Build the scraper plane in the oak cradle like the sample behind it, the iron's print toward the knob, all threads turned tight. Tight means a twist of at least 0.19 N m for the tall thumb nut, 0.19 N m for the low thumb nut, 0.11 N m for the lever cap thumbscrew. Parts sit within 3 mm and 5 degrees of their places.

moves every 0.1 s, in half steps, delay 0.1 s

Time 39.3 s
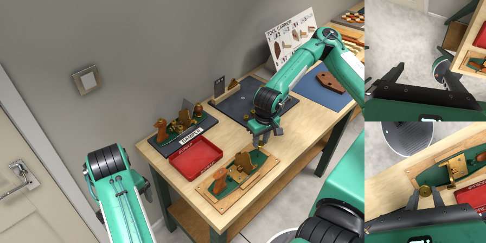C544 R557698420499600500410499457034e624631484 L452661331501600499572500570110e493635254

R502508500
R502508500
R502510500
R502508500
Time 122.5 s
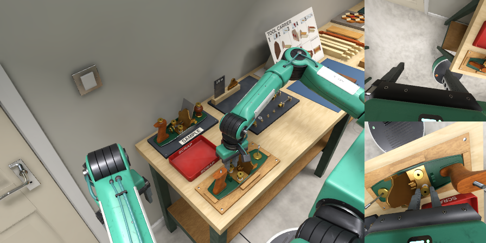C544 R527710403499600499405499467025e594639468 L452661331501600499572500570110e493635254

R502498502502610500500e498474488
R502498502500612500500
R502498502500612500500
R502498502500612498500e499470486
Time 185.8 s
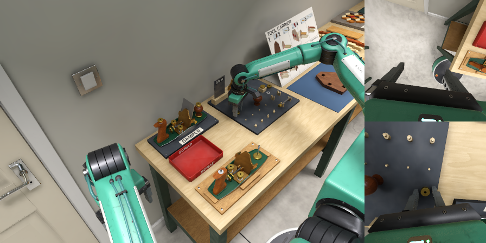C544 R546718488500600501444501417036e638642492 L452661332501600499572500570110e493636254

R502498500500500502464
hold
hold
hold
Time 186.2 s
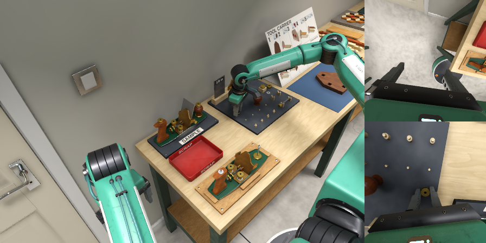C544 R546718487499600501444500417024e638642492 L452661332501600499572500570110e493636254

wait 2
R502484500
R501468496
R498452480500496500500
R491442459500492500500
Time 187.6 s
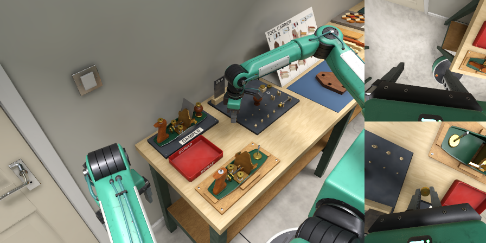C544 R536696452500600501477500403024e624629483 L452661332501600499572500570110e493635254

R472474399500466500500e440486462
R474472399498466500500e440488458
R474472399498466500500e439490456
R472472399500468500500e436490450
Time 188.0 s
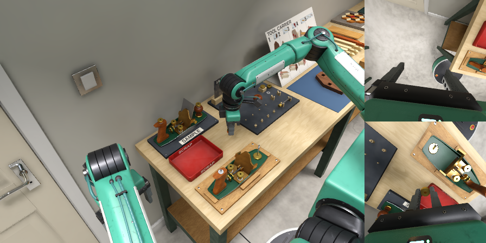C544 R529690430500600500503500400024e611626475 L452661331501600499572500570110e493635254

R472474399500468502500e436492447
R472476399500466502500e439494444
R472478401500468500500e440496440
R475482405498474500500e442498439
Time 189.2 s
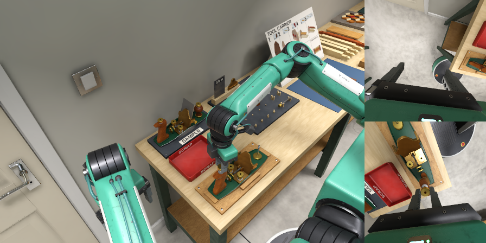C544 R516686385500600500543500410024e585625450 L452661332501600499572500570110e493635254

hold
hold
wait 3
R502502502502500502500
R502504502
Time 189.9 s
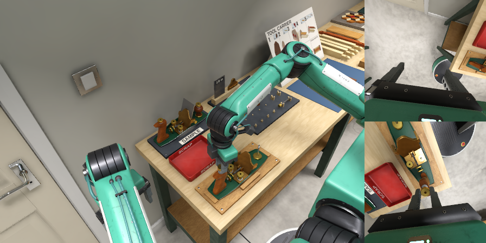C544 R516687385500600500543500410024e585625450 L452661331501600499572500570110e493635254

R502508502
R502510500
R502510500
R504508499
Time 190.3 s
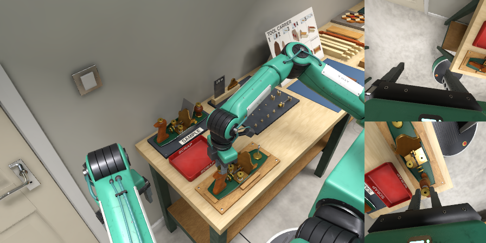C544 R516689385499600501543501410024e584626450 L452661332501600499572500570110e493635254

R504504499
hold
hold
R502502500500546500500e500488490
R502502500500594500500
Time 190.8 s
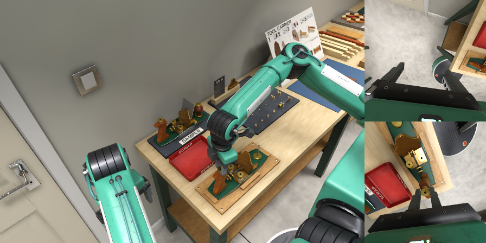C544 R516690385499600501543501410024e584626450 L452661331501600499572500570110e493635254

R502502500500612500500e507468482
R502500500500612500500
R502500502500612502500
R502500502500612502500e508464476
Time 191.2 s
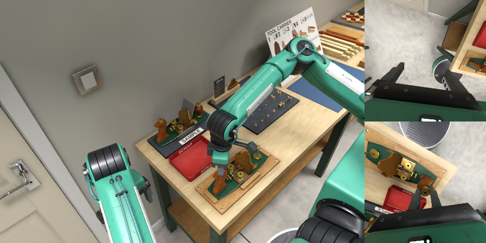C544 R516690385500600501469500405024e586619446 L453661331501600499572500570110e493635254

R502500502500612500500
R502500502500612500500e509462470
R502500502500612502500
R504500501500610502500
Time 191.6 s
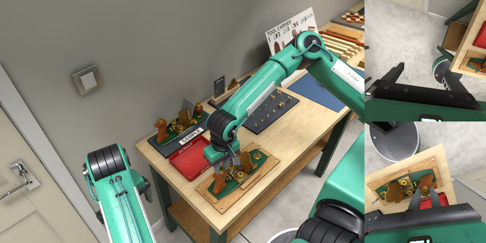C544 R516690385500600500409500459024e588611441 L452661331501600499572500570110e493635254

R504500501500610500500e509462460
R504500501500612500500
R504500501502612500500
R504498501500610500500e507464448
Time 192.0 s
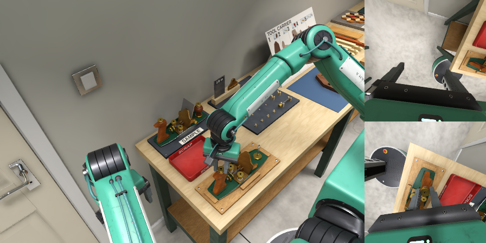C544 R516690385499600500409499541024e591602433 L452661331501600499572500570110e493635254

R504498501500610500500
R506498501500612500500e502484467
R506498501500612500500e498498488
R506498501500610498500e494506499
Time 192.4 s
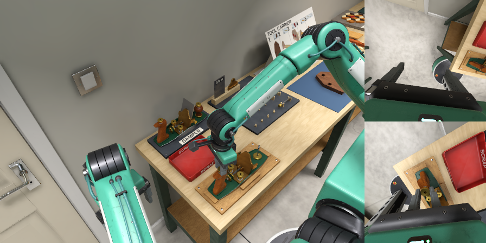C544 R516690385499600500469500595024e593596425 L452661331501600499572500570110e493635254

R506498499500610498500e493504497
R506498499500612500500e494506499
R504498499500612500500e493508505
R504498499500610500500e494506499
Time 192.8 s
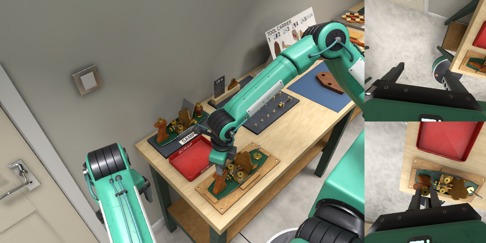C544 R516690385499600500550500586023e593596424 L453661332501600499572500570110e493635254

R504498499500610500500e497500492
R504498499500612500500e497502494
R504498499500612500500e496504501
R504498499498604500500
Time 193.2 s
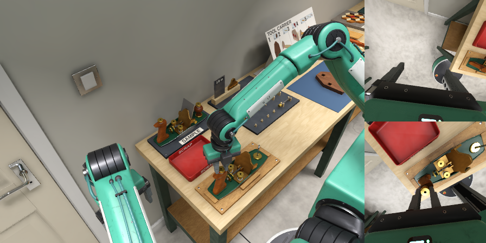C544 R516690385499600501599501510023e593596424 L452661331501600499572500570110e493635254

R504498499498564500500
R504498499500522500510
hold
hold
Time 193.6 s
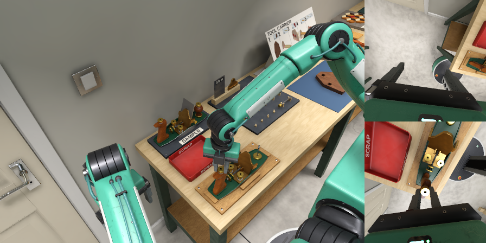C544 R516690385500600501596500471032e593594421 L452661331501600499572500570110e493635254

hold
R502498500500492500500
R502498502500454500500
R502498502500412500500
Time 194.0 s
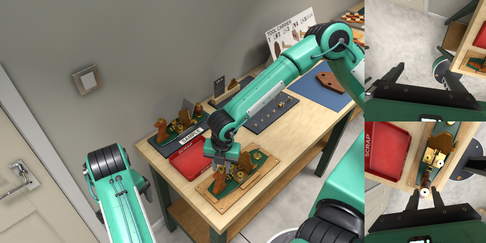C544 R516690385500600501596500474033e593594421 L452661331501600499572500570110e493635254

R502500502500392500500
R504500499500390500500
R504498499500390502500
R504498499500388502500
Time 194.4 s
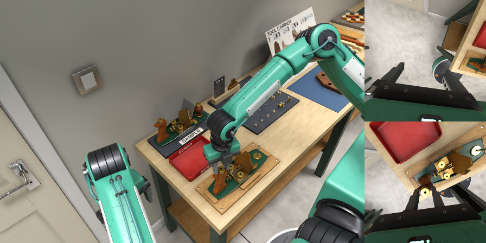C544 R516690385500600500584500554033e590603435 L452661332501600499572500570110e493635254

R502498502500390500500
R502500502502390500500
R502500502502390500500
R504498499500388500500e486540523
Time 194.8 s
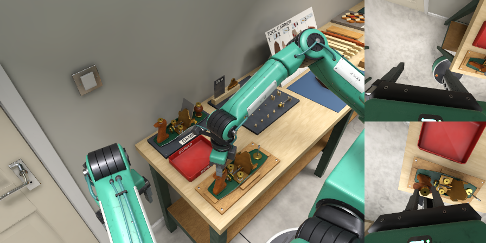C544 R516690386499600501516499599033e588613443 L452661332501600499572500570110e493635254

R504498499500388500500
R504498499500390500500
R502500500500390500500
R502500500500390500500e488536514
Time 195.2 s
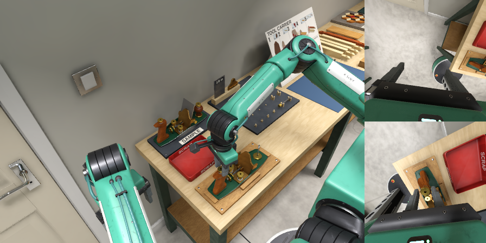C544 R516690385499600501446499584033e586619446 L452661331501600499572500570110e493635254

R504498499500390500500
R504498499500388500500
R504498499500388500500
R502498500502390500500e489532506
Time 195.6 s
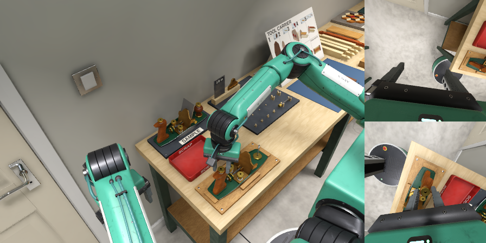C544 R516690385499600500401499516033e584626450 L452661331501600499572500570110e493635254

R502500500502390500500
R502500500500388498500e491528504
R504498499500388498500
R504498501500390500500
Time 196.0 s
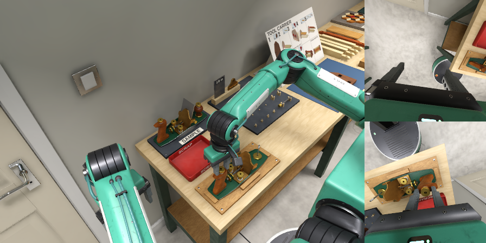C544 R516690385500600500429500429033e582634452 L452661331501600499572500570110e493635254

R504500499500390500500
R502498502502388500500
R502498500500388500500e494518499
R502498500500398500500
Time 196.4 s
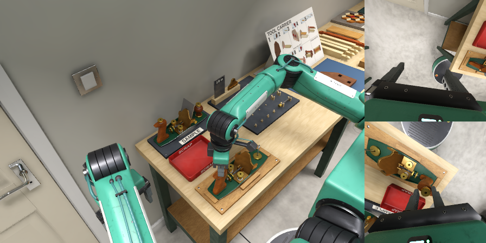C544 R516690385500600501495501400033e581639453 L452661332501600499572500570110e493635254

R504498499500436500500
hold
hold
hold
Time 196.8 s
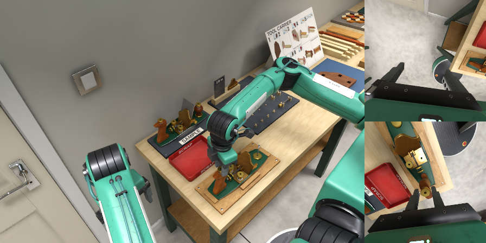C544 R516690385500600500543500410033e581641453 L452661332501600499572500570110e493635254

R502498500500500500467
hold
hold
hold
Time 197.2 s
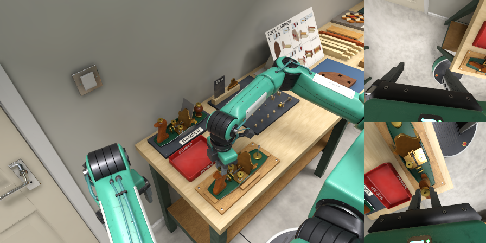C544 R516690385500600500543500410023e581641453 L452661331501600499572500570110e493635254

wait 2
R502498500500546502500
R502498500500592502500
R502498502500610500500
R502498502500612500500
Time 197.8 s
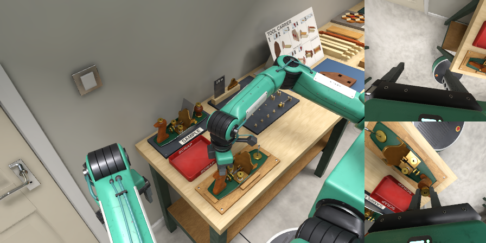C544 R516690385500600500500500400023e581639453 L453661331501600499572500570110e493635254

R502498502500612502500
R502498502500610502500e505472493
R502498502500610502500
R502498502500612502500
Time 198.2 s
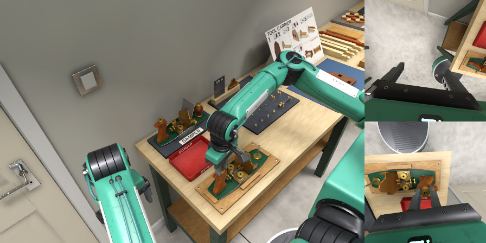C544 R516690385500600500426500433023e582634452 L452661331501600499572500570110e493635254

R503498504500612500500
R505498503500612500500
R505498503502612502500e507464484
R505498503502610500500
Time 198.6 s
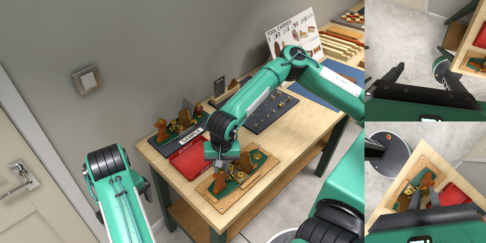C544 R516690385499600500402499521023e584626450 L452661331501600499572500570110e493635254

R505496503502610500500
R505496503502612500500
R507496503500612500500
R506496501500612500500e508460474
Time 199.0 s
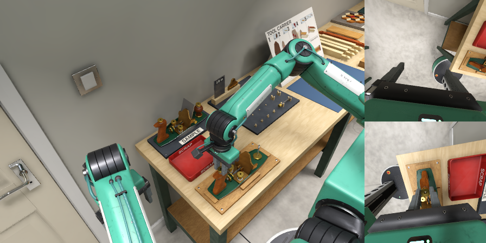C544 R516690385499600500441500581023e585621447 L452661331501600499572500570110e493635254

R506496501502610500500
R506496501502610500500
R506496501500612500500
R506496501500612500500
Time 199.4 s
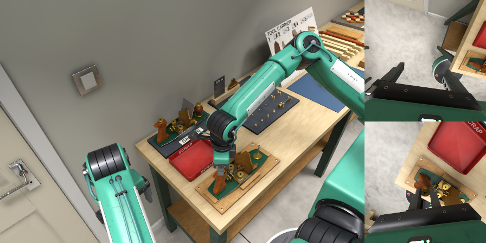C544 R516691385499600500521500598023e588613442 L452661332501600499572500570110e493635254

R506496499500610500500
R506496499500610500500e508460456
R506496499500612500500
R506494499500612500500
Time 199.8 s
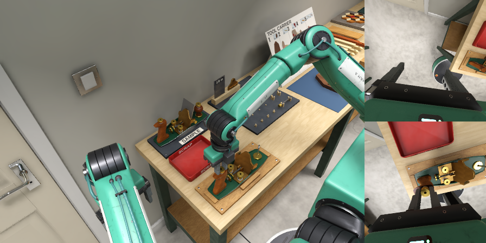C544 R516691386499600501591500540023e591602433 L452661332501600499572500570110e493635254

R504494497500610500500
R504494497500602500500
R504494497498564500500
R504494497500524500510
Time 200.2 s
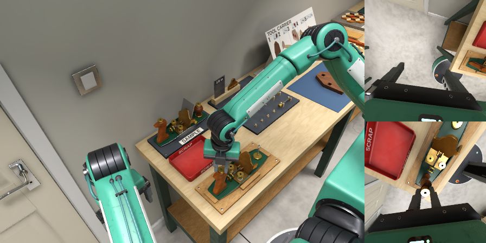C544 R516691386500600501597501476023e593597425 L453661332501600499572500570110e493635254

hold
hold
R502498502
R502500502498492500500
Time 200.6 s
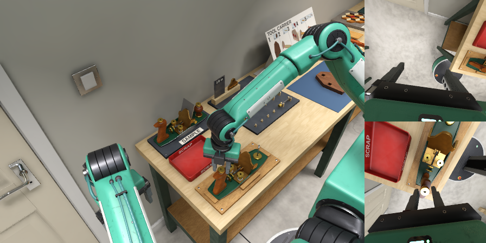C544 R516690385500600501596501471033e593595423 L452661331501600499572500570110e493635254

R502500502500454500500
R504498499500412500500
R504498499500392500500
R504500501500388500500
